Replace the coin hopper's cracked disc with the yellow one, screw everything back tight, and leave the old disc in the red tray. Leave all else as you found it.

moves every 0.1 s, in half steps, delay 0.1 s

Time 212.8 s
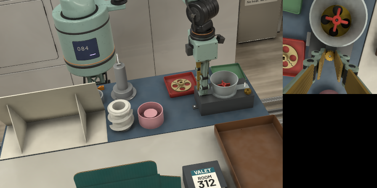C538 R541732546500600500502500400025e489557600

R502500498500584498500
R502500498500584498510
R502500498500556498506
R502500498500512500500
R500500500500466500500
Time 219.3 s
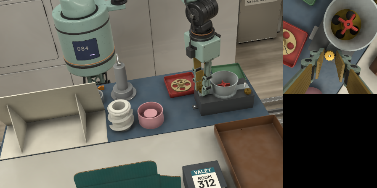C538 R542732546500600500561500421031e489557600

R500500500498470500500
R500500500500516500500
R502500500500554500500
R500500500500576500500
R502500500500586500500
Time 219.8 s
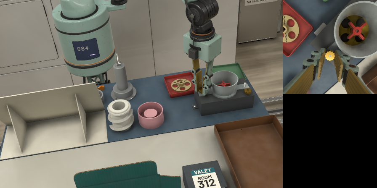C538 R541732546500600500560500420025e489557600

R502500500500588500500
R502500500500586498500
R502500500500584498500
R502500498500586498500
R502500498500586500500
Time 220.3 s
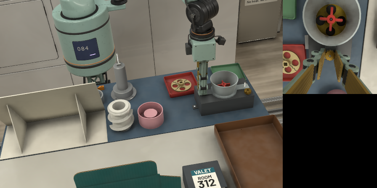C538 R541732546500600500488500401025e489557600

R502500498500586500510
R502500498500556500506
R502500498500512498500
R502500498500468498500
R500500500500436500500
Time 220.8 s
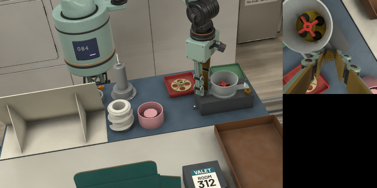C538 R541732546500600500447500415031e489557600

R500500500500420500500
R500502500500416500500
R500500500500416500500
R500500500500416500500
R500500500500416500500
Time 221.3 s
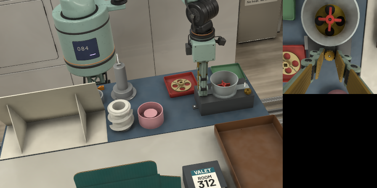C538 R542732546500600500516500401031e489557600

R500500500500416500500
R500500500500416500500
R500500500500422500486
R500500500500460500500
R500500500500506500500
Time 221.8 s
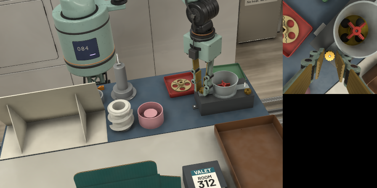C538 R541732546500600500577500437028e489557600

R500500500500548498500
R500500500500574500500
R502500500500584500500
R502500500498586500500
R502500500500584498500
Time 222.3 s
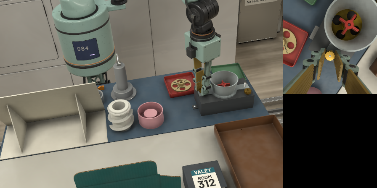C538 R541732546500600500535500406025e489557600

R502500500500584498500
R502500498500584500500
R502500498500586500500
R502500498500584500500
R502500498500570498500
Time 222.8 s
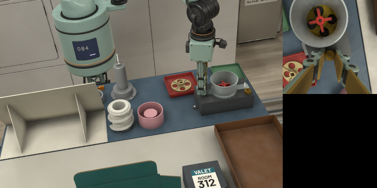C538 R541732546499600500461500408025e489557600

R502500498500538498500
hold
hold
R500500500500500500500
hold
hold
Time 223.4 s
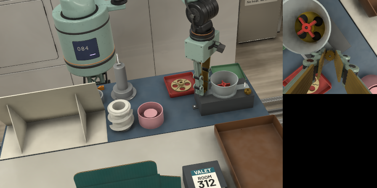C538 R541732546500600500439500421025e489557600

hold
R502500498500486500510
R502500498500472500505
R502500498500448500500
R500500500500428500500
R500500500500418500500
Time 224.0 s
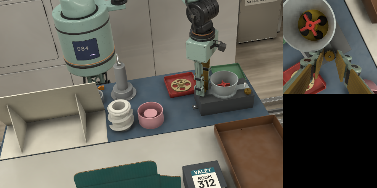C538 R542732546500600500463500407031e489557600

R500500500500416500500
R500500500500416500500
R500500500500416500500
R500500500500416500500
R500500500500416500500
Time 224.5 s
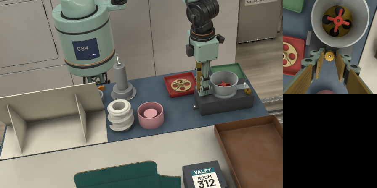C538 R542732546500600500537500407031e489557600

R500500500500416500500
R500500500500436498486
R500500500500478498500
R498500500500524500500
R500500500500560500500
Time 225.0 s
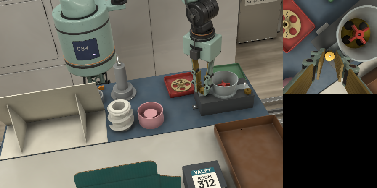C538 R541733546500600500575500434026e489557600

R500500500500580500500
R500500500500586500500
R500500500500584500500
R500500498500584500500
R502500498500584500500
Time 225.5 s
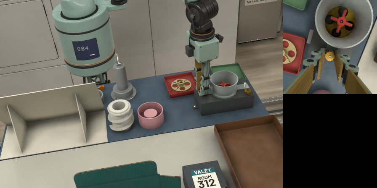C538 R541733546500600500515500401025e489557600

R502500498500584500500
R502500498500584500500
R500500498500582500510
R500500498500548500505
R500500498500502500500
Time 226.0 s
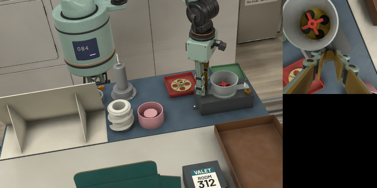C538 R541733546500600500444500417026e489557600

R500500500500460500500
R500500500500432500500
R500500500500418500500
R500500500500414500500
R500500500500414500500
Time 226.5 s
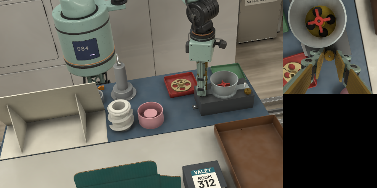C538 R541733546500600500489500401031e489557600

R500500500500416500500
R500500500500416500500
R500500500500416500500
R500500500500416500500
R500500500500430500486
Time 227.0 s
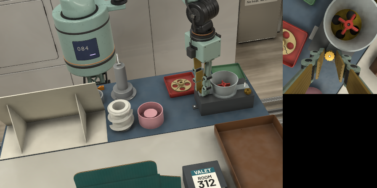C538 R541733546500600500561500421031e489557600

R500500500500470500500
R500500500500516500500
R500500500500554500500
R500500500500576500500
R502500500500584500500
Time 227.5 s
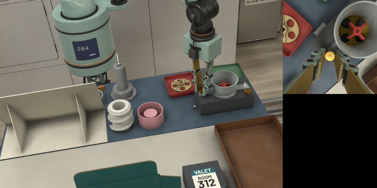C538 R541733546500600500560500420025e489557600

R502500500500586500500
R502500500500584500500
R502500500500584498500
R502500498500584498500
R502500498500584498500
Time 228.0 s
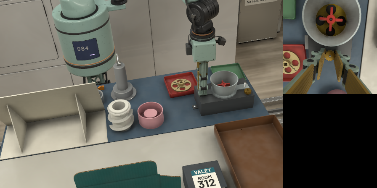C538 R541733546500600500487500401025e489557600

R502500498500584500510
R502500498500556500505
R502500498500512500500
R500500500500468500500
R500500500500436500500
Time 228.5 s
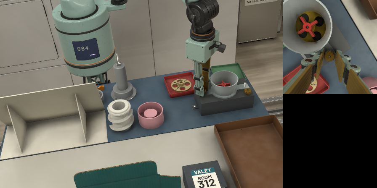C538 R541733546500600500447500415030e489557600

R500500500500418500500
R500500500500414500500
R500500500500416500500
R500500500500416500500
R500500500500416500500
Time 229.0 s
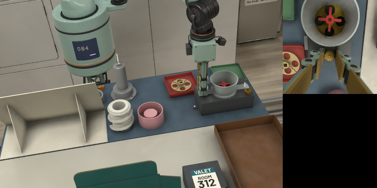C538 R542733546500600500516500401030e489557600

R500500500500416500500
R500500500500416500500
R500500500500422500487
R500500500500462500500
R500500500500506500500
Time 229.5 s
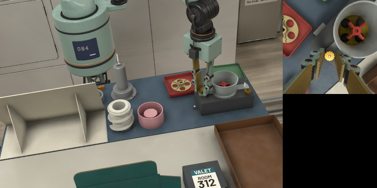C538 R542733546500600500577500436028e489557600

R500500500500548498500
R500500500500574498500
R502500500500584500500
R502500500500584500490
R502500500500584500500
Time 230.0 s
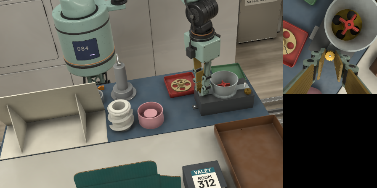C538 R541733546500600500535500406025e489557600

R502500500500586498500
R502500500500586500500
R502500498500584500500
R502500498500584500500
R502500498500570498500
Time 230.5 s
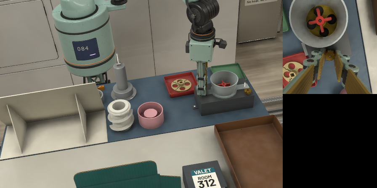C538 R541733546499600500461500408025e489557600

R502500498500538498500
hold
hold
R500500500500500500500
hold
hold
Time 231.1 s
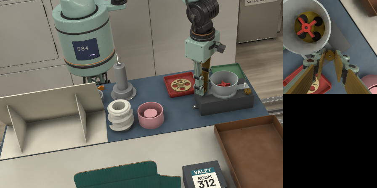C538 R541733546499600500439500421025e489557600

hold
R500500498500488500510
R502500498500472498506
R502500498500448498500
R500500500500428500500
R500500500500416500500
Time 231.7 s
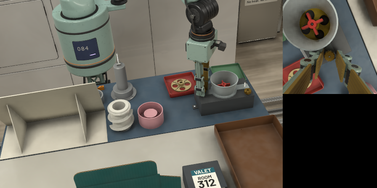C538 R541733546500600500469500405031e489557600

R500500500500414500500
R500500500500416500500
R500500500500416500500
R500500500500416500500
R500500500498416500500
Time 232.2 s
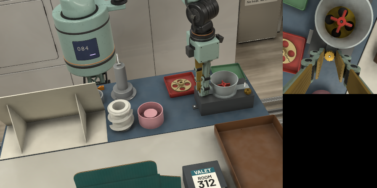C538 R542733546500600500544500410031e489557599

R500500500498416500500
R500500500500436500486
R500500500500480500500
R500500500500526500500
R500500500500560500500
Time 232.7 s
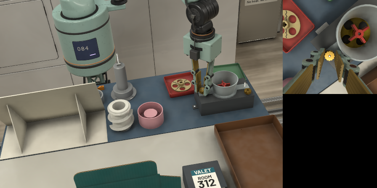C538 R541733546500600500572500431025e489557600

R500500500500578500500
R502500500500586500500
R502498500500586500500
R502498500500586498500
R502498498500586498500
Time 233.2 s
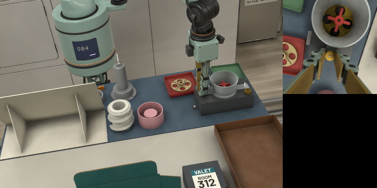C538 R541733546499600500507500400025e489557600

R502500498500584498500
R502498498500584500500
R502498498500582500510
R502498498500550500506
R502498498500504498500
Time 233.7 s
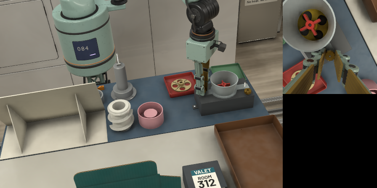C538 R542733546500600500443500418032e489557600

R500500500500460500500
R500500500500430500500
R500502500500418500500
R500500500500416500500
R500500500500416500500
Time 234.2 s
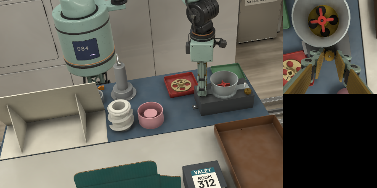C538 R541733546500600500496500400031e489557600

R500500500500414500500
R498500500500414500500
R500500500500416500500
R500500500500416500500
R500500500500430500486
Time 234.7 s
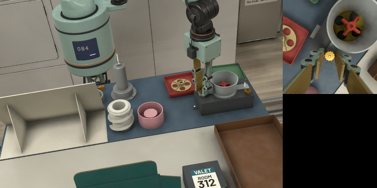C538 R541733546500600500567500426031e489557600

R500500500500470500500
R500500500500516500500
R500500500500554500500
R502500500500576500500
R502500500500586500500
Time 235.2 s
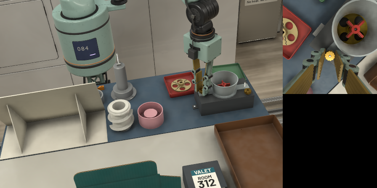C538 R541733546500600500554500416026e489557600

R502500500500586500500
R500500500500586498500
R500500498500588498500
R500500498500586500500
R502500498500586502500
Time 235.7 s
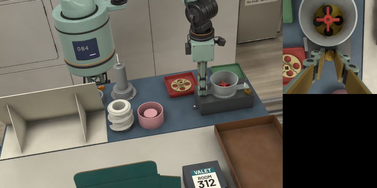C538 R541733546500600500480500402026e489557600

R502500498500584500500
R500500498498564500500
R498500498500532500500
hold
R500500498
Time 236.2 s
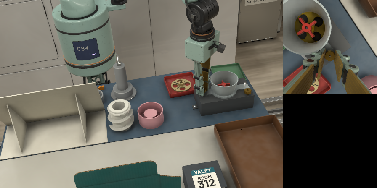C538 R541733546500600500440500420025e489557600

R500500500500500500490
hold
hold
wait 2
R500500500500500500510
R500500500500500500508
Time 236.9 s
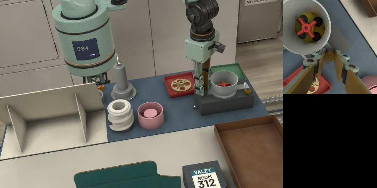C538 R541733546500600500439500420025e489557600

hold
hold
R500486500
R500460498
R502428498500498500500
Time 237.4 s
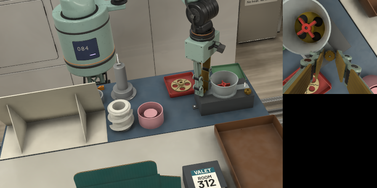C538 R541731546500600500439500420033e488555601

R508408498500496500500
R524414499500486502500
R555446497500472502500
R588484492500456502505
R616510488500442502500
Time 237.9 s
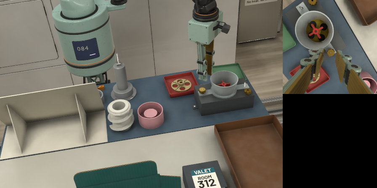C538 R549713545500600500451500413033e487550607

R632518487500434500500
R636522486500432498500
R620520489499440496500
R594516493499452496500
R562512495499468496500
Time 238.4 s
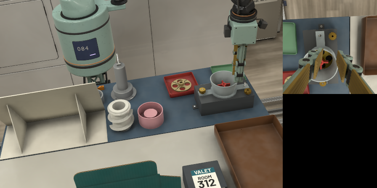C538 R580716542498600501504501400038e506569604

R530508496
hold
R500500500
hold
hold
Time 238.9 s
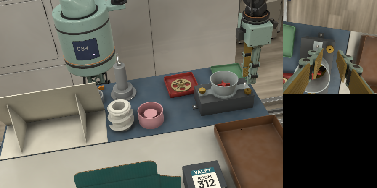C538 R586717541500600500514500401038e507571604

R502522500
R502542502
R502558502
R502556502
R502550500498500498500
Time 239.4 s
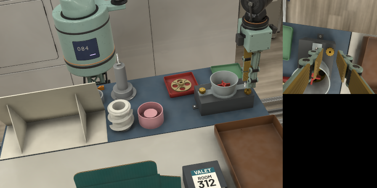C538 R586726541500600501514501401038e510577602

R500546498
R498530500
R500514500
hold
R500502500500500500477
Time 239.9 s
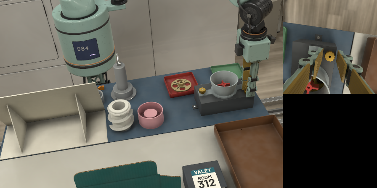C538 R586734541500600500514500401038e511580601

hold
hold
hold
hold
hold
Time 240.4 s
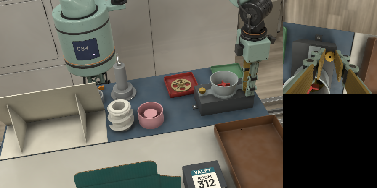C538 R586734541500600500514500401025e511580601

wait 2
R500478500
R500458502500496500500
R500454508500486500500
R499472515500472500500
R497490523500454502500
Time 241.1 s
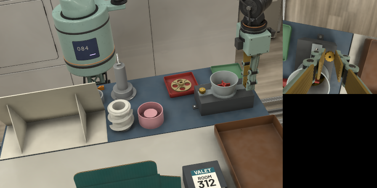C538 R586727543501600500524499403025e509575603

R496494531500440502500
R497500533500434500500
R497504533502434502500
R497502527502446502500
R498502519502464502500
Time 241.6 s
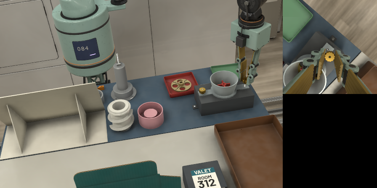C538 R585727550500600500571500429025e510571608

R498500511500482500500
hold
R502498500500498500500
hold
R500500500
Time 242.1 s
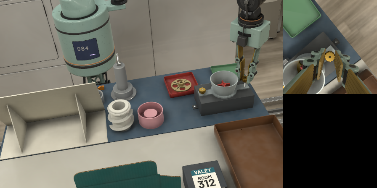C538 R585727552500600500577500436025e510571608

hold
R500502500
R502504502
R502508502
R500510500
R500512498
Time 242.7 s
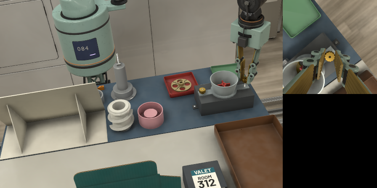C538 R585728552500600500577500436025e510571608

R500512500500500498500
R500512500
R498512500
R500512500
R500512500
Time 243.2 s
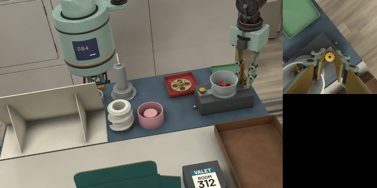C538 R585731552501600500577499436025e511573607

hold
hold
R500500500500500500500
hold
hold
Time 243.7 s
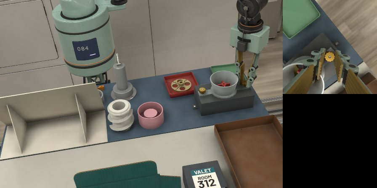C538 R585732552500600500577500436025e511573607

hold
hold
hold
R500500500500534500500
R500500500500568500500
R500500500500584500500
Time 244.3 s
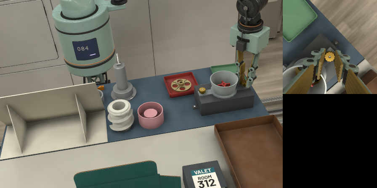C538 R585732552500600500560500420025e511573607

R500500500500582500500
R500500500500582500500
R500500500500584500500
R500500500500584500500
R500500500500584500500
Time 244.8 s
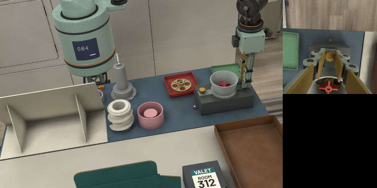C538 R585732552500600500488500401025e511574607

R498500500500584500500
R498500502500578500510
R498500502500538500505
R500500502500494500500
R500500500500452500500
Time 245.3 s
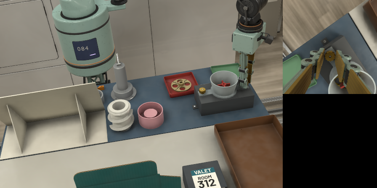C538 R585732552500600500447500415034e511573607

R500500500500428500500
R500500500500416500500
R500500500500414500500
R500500500500416500500
R500500500500416500500
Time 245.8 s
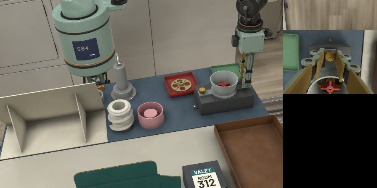C538 R585732552501600500515500401030e511573607

R500500500500416500500
R500500500500416500500
R500500500498416500500
R500500500498436500486
R500500500500478500500
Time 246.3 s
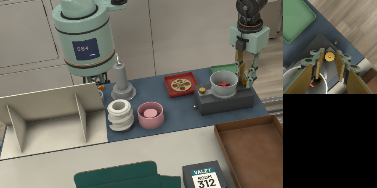C538 R585732552500600500576499435030e511573607

R500500500500524500500
R500500500500560500500
R500500500500580500500
R500500500500586500500
R500500500500586500500
